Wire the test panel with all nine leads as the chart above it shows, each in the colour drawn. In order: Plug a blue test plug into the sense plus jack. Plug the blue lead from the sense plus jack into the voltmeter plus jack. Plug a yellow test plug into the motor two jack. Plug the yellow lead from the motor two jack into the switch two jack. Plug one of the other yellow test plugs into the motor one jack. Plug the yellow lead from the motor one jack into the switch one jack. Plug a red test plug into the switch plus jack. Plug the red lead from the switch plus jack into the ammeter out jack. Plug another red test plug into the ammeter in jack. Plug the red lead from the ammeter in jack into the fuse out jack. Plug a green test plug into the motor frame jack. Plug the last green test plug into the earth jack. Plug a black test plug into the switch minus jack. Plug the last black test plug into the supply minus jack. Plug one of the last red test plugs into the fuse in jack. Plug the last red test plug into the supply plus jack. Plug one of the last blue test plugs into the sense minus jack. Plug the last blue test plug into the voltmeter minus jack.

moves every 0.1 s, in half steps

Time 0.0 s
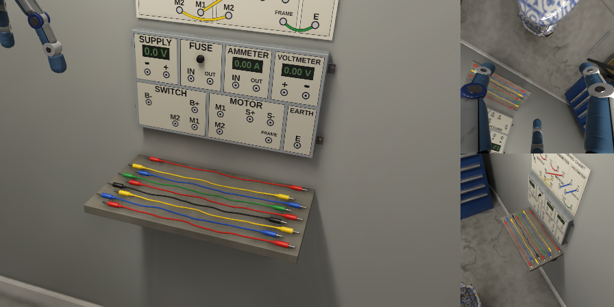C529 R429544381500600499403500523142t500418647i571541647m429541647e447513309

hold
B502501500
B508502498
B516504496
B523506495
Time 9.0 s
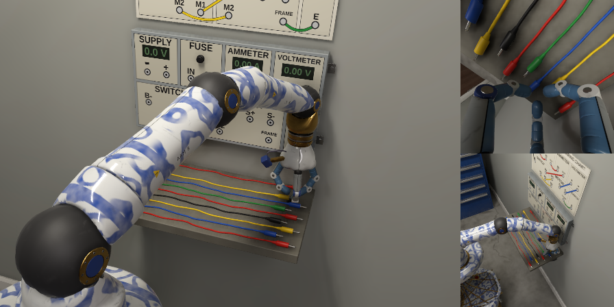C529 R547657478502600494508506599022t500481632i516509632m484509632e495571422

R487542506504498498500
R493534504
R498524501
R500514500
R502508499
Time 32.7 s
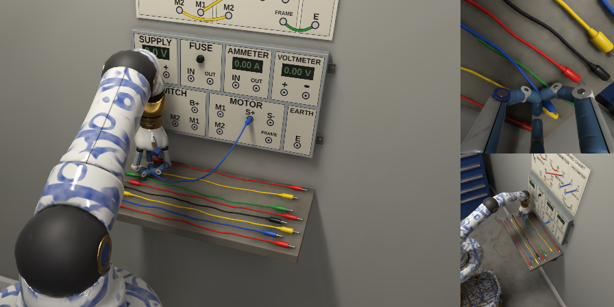C529 R453661506499600498403499522000t500500631i509506631m490506630e458566433

R543452461508520498500i499498499m501500500
R555448448510528497500e516406447
R562446436511534499500t500502499i498498498m502499499e514404437
R566446431511536499500t500503498i496497497m503498498
R572446433511536499500m504498498
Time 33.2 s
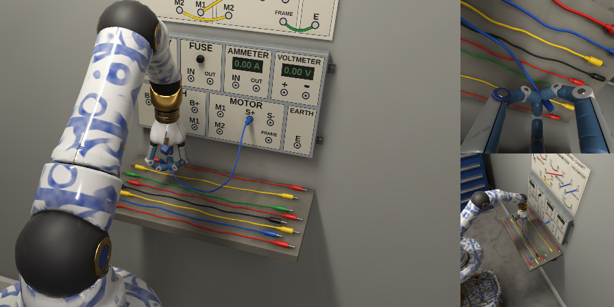C529 R467649493501600507411497545001t500499631i510507632m489506631e463543419

R575444440513538498500t500504497i495496496m505497497
R579442452512538501500i494496496m506497497
R585440460513536503500t500505497i493495495m506497496
R590438469513534505500
R591434473513534505500t500503498i496497497m504498498
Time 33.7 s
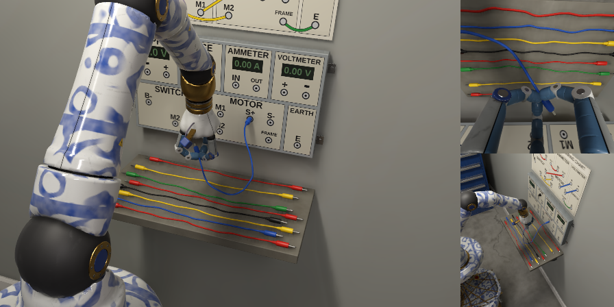C529 R488634481504598519430489571000t500500631i509506632m490506631e468529402

R593434476513536505500t500502500i498498499m502499500
R593434476514536506500t500502499
R593434476514534506500
R593434476513534505500
R591436477513534505500
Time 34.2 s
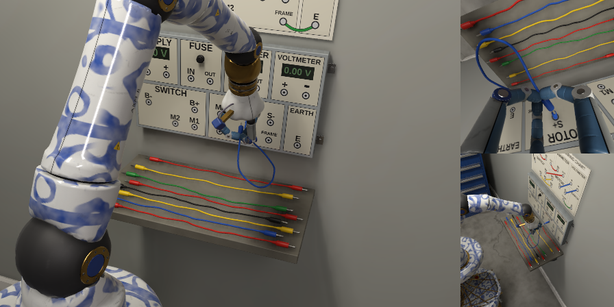C529 R513616475507595530456476587000t500500632i510507633m489506632e472524390

R588440483514534506500
R576450496513530505500
R560464513511524504500
R542478531508518503500
R529490539505512502500
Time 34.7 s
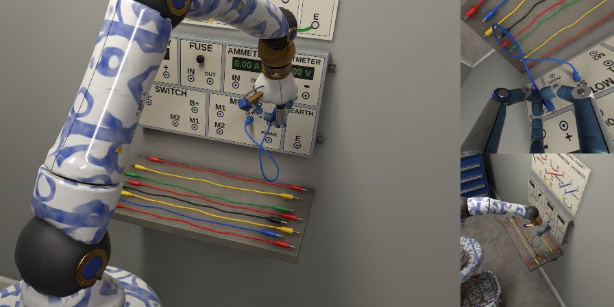C529 R531604477511592538481465592000t500500632i510507633m489506632e477524389

R515498535504506500500
R506500526504504500500t500503498i496497497m503498498
R502498513i497497497
hold
hold
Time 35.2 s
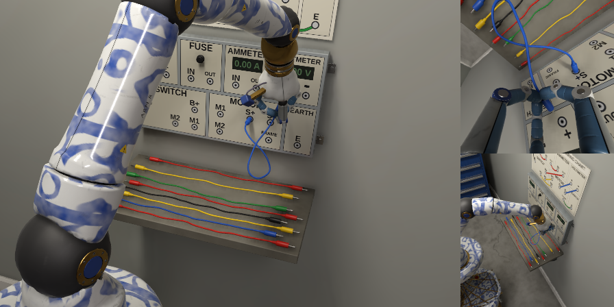C529 R533604482512591539483463591000t500500632i510507632m489506632e478527393

R500500500
hold
hold
R501494502499496498500
R503490505498494496500
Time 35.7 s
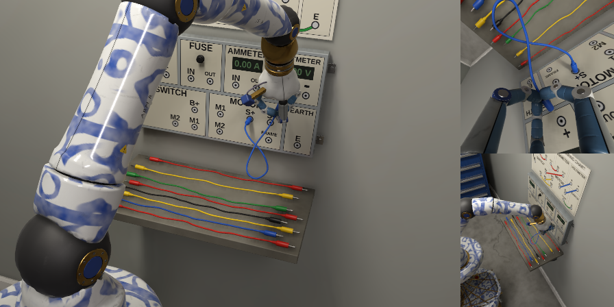C529 R533604482512591539481463591000t500500632i510507632m489506632e478527393

R505486511497490495500
R506484513497488495500
R506488513500490496500
R504494509501496497500
hold
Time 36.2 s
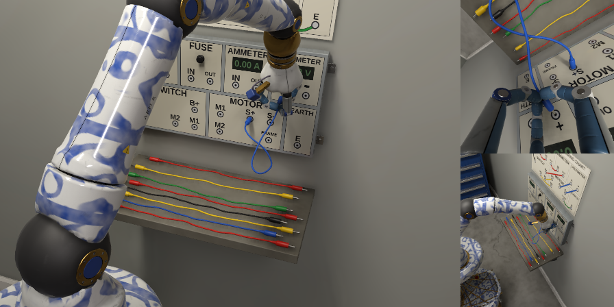C529 R534601485512591539474465590000t500500632i510507632m489506632e480528395

hold
R500500500
hold
hold
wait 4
R501498502
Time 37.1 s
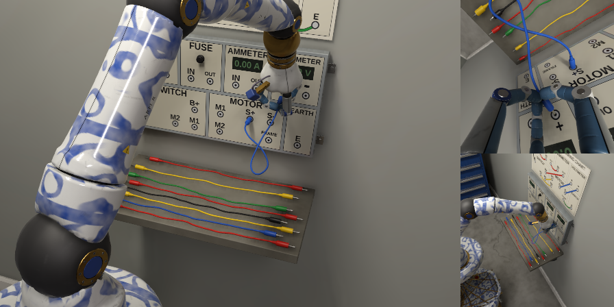C529 R534601485512591539474465590000t500500632i510507632m489506632e480528395

R503500505
R504500507
R504500507
R503500505
R504502507
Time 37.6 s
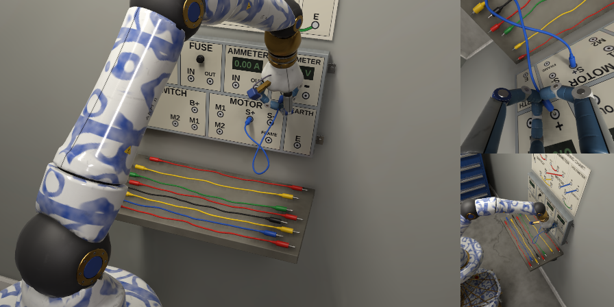C529 R535601487512591539474465590000t500500632i510507632m489506632e480530396

R504500507
R505500506
R504500504
R505502506
R504502507
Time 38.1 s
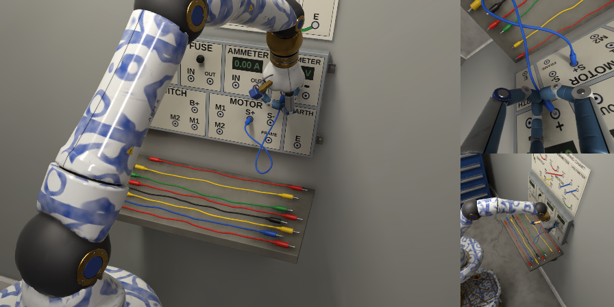C529 R536602488512591539474465590000t500500632i510506632m489506632e481531398

R500500500i497498498
hold
Rt500502499
R500498500
hold
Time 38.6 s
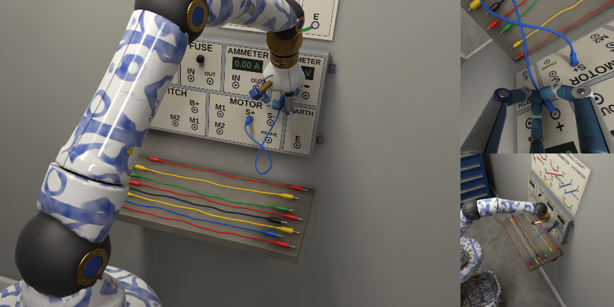C529 R536602488512591539474465590000t500501632i510506632m491505631e481531398

Ri496498498
Rt500502499
R498498501502500499500
R497494499505500497500m502499499
R497488499512500496500
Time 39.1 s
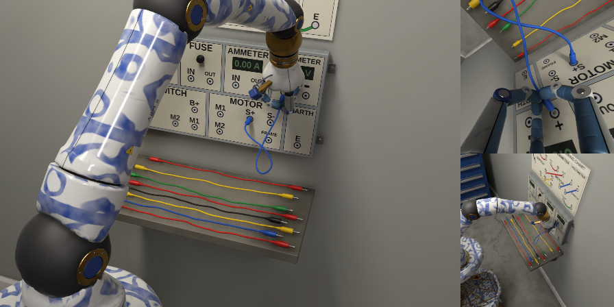C529 R536601488513590541474464589000t500501632i510506633m491505631e481530397

R499486498516500496500
R499484498516498496500
R500484500515500495500t500503498i494498497m503499498
R501488502513500496500t500504497i494497496m504498497
R499490503510500497500i493497496m505498497
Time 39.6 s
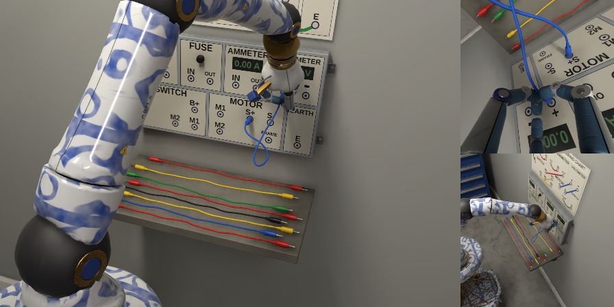C529 R536598488516584551472454584000t500500632i511505633m490505631e479526390

Rt500505496i492496495m506497496
R499498503502500499500t500506496i491496494m507497496
Rm507497495
hold
hold
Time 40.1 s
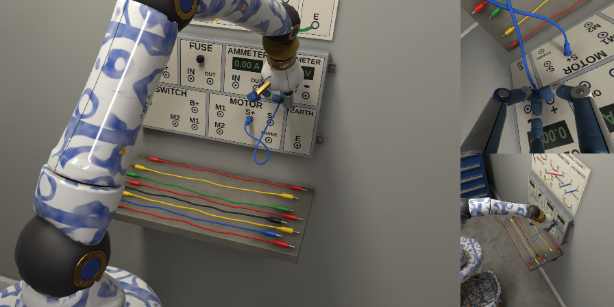C529 R536597488517582554471451583000t500500632i510505633m490505631e479525389

R502500508
R503498514
R501498520
R502500517
R501500515
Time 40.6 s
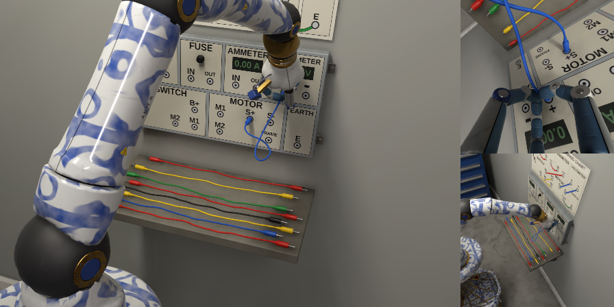C529 R536596490517582554471452583000t500500632i510504633m490505631e479526391

R501500515
R500500513
Rt500507495
R502502513
hold
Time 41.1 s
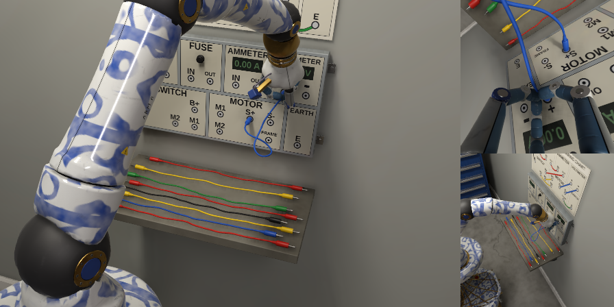C529 R536596491517582554471451583000t500498633i510504632m490504631e480527392

R500500509
hold
hold
hold
R500502509
R501500511
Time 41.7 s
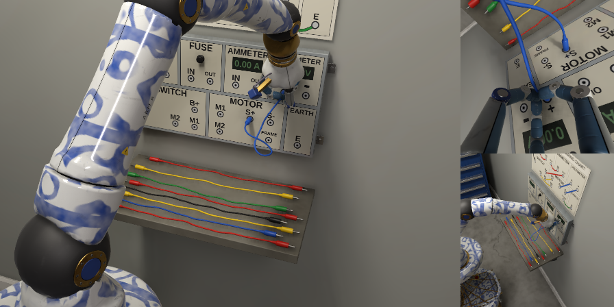C529 R536596491517582554471452583000t500498633i510504632m490504631e480527392

R502500513
R502500513
R502500513
hold
R502500513
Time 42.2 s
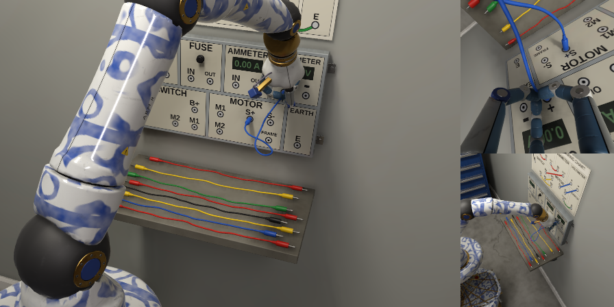C529 R536596491517582554471452583000t500498633i510504632m490504631e480527392

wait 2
Ri493498496m507498496
R501500511t500501497i497500498m503500498
R501498506t500490499i503504500m497504500
R499494498t500484500i507506501m494505501
R495488480t500484501i507508503m494505502
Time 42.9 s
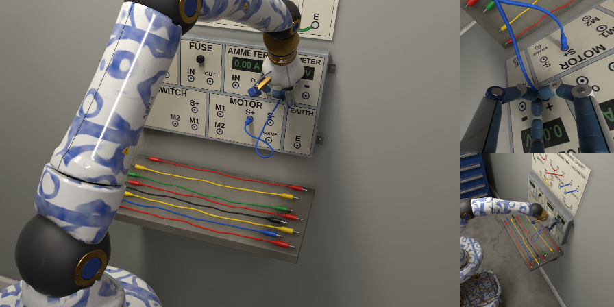C529 R536596492517582554471451582005t500493632i511503630m489506631e479527392

R489482463t500490500i506507503
R482480442498500501500t500497499i503503501
R479484426496500502500i501500500
R474496412491500504500t500501500i499499500
R473510406487502509500
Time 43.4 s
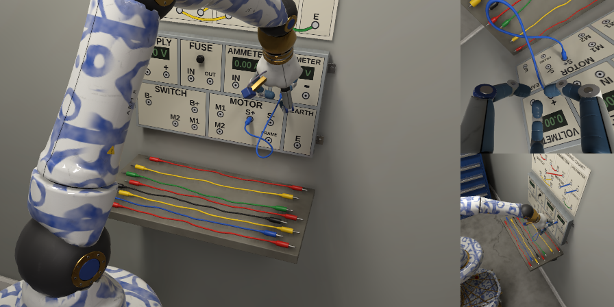C529 R532591479517583554472452583023t500480632i517510633m484509633e473519380

R474526403478504515500
R476540402471504519500
R480552405470504520500
R485560411470506520500
R495570422473508518500
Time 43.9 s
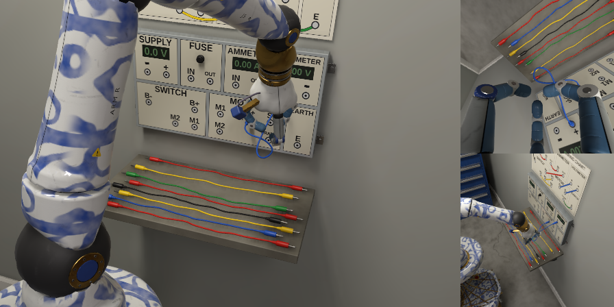C529 R525602451505594534481468593022t500481633i516509633m484509633e469517373

R505582437478510515500
R515594454484510512500
R524602468489512510500
R530608474492514506500
R531608478494514505500
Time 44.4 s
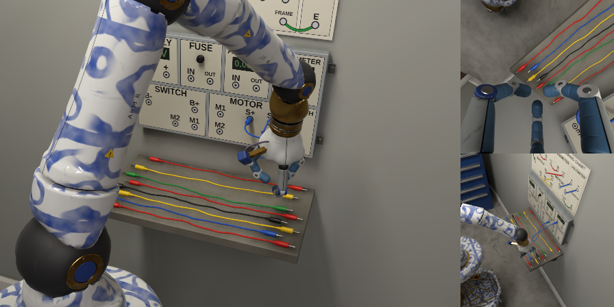C529 R529627439498598521494479597022t500481633i516509633m484509633e479521380

R534598488496514504500
R536588505497514504500
R537568531498510501500
R541550556498508501500
R544532581500506500500
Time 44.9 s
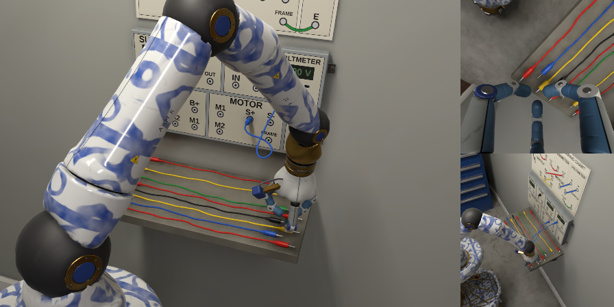C529 R539648443496598518505482598022t500481633i516509633m484509633e493533392

R546520598500504500500
R545512605502504499500
R542510607502504499500
R532508605502504499500
R518508603
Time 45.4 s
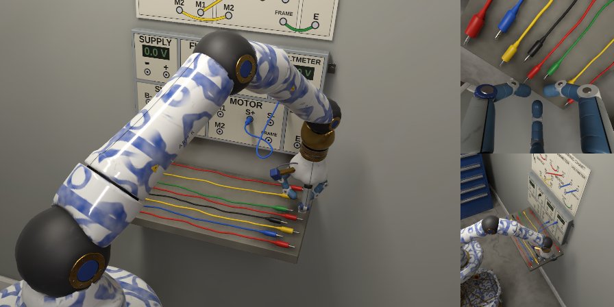C529 R549652466496598517508483598022t500481633i516509633m484509633e500552407

R502506590
R494504574
R491502554
R493500535502502499500
hold
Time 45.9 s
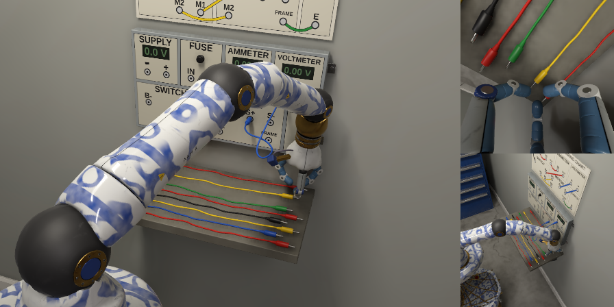C529 R549654486497598518509483598022t500481633i516509633m484509633e500566416

R500498504
hold
R500500500
R498500501
R493504504
R485510505501502502500
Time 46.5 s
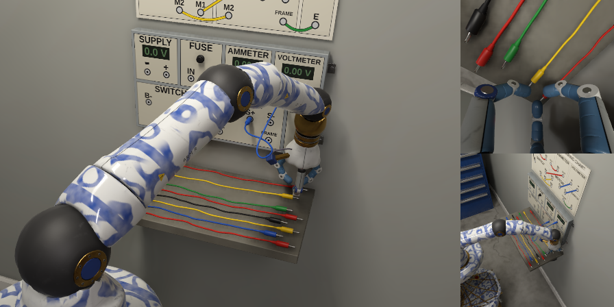C529 R549654487497598518509482598022t500481633i516509633m484509633e500566417

R473518509501504502500
R469524513503506501500
R469530513
R476530510500504500500
R487526506
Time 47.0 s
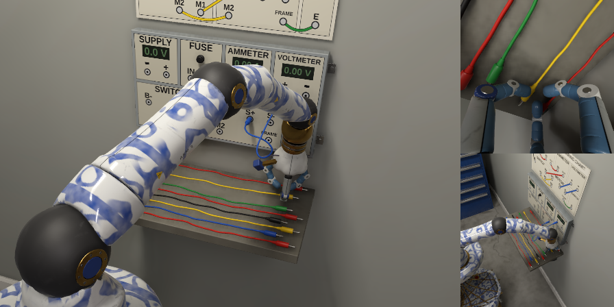C529 R542661489497598519513481597022t500481633i516509633m484509633e497566419

R496522504
R499514503
R500508500
hold
hold
R499506503t500503502i495497500m505497500
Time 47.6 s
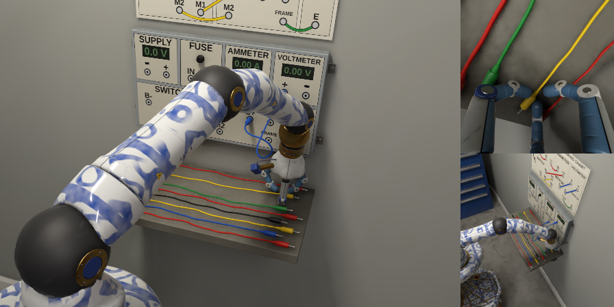C529 R541664490497598519514482597021t500482631i516509633m484509633e497568419

R500506504
hold
Rt500498501i495497499m500500499
R502506504i495497499m500500499
Ri495497499
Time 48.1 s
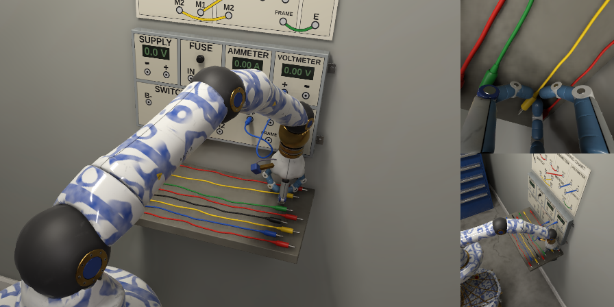C529 R541664490497598519514482597013t500484631i510506633m487508633e497568420

Ri495497500
Ri495497500
Ri495497500
Ri495497500
hold
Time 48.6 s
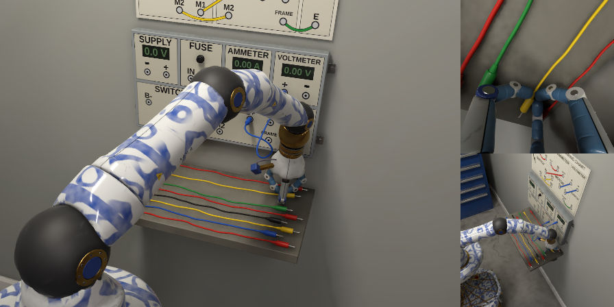C529 R541664490497598519514481597007t500484631i503502633m487508633e497568420

Rt500501501i497498497m504497498
Rt500504499i495497494m507495495
Rt500506498i493496493m509495494
hold
hold
